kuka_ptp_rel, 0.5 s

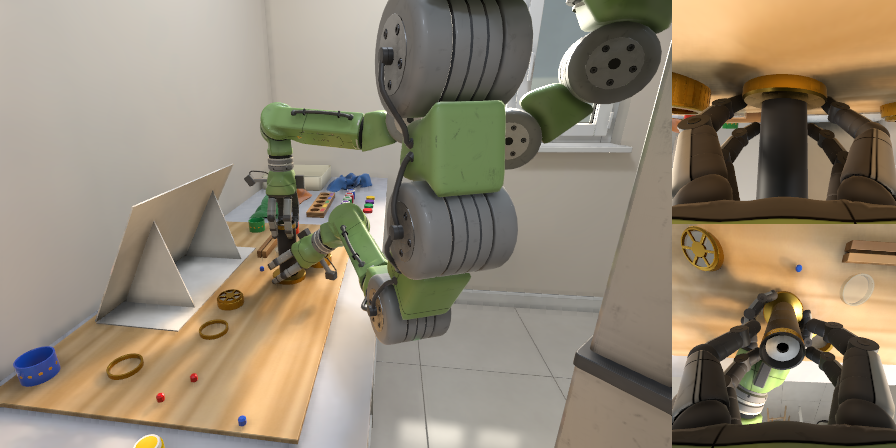R joints -31 47 42 5 38 -115 110, 595 114 944, 0 0 -100, 76 -65 0, 50, tips 19 -33 146, 18 33 146, -18 33 146, -18 -33 146. L joints -24 -10 28 81 122 73 120, 603 117 836, 74 26 -62, -33 94 -1, 80, tips 18 48 147, 18 -48 146, -18 -35 147, -18 34 147. Torso joints 706. Base. Camera -160 513 1260, 76 -56 -34, -60 -80 -2

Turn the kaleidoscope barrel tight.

R: PTP_REL {A1 0.00, A2 -0.60, A3 0.53, A4 1.39, A5 1.03, A6 -1.93, A7 1.05}
R: GRIP(51.9)
R: SET_thumb({thumb_x 0.0, thumb_y 1.6, thumb_z 0.0})
R: SET_ring({ring_x 0.0, ring_y 3.0, ring_z 0.4})
L: PTP_REL {A1 0.05, A2 -0.12, A3 0.28, A4 -0.21, A5 0.04, A6 -0.11, A7 0.04}
L: GRIP(85.8)
L: SET_thumb({thumb_x 0.1, thumb_y 9.4, thumb_z -0.1})
L: SET_index({index_x 0.5, index_y -12.5, index_z -0.1})
L: SET_middle({middle_x 0.0, middle_y 2.6, middle_z -1.0})
L: SET_ring({ring_x 0.0, ring_y -2.6, ring_z -1.0})
SET_torso({t1 0.8})
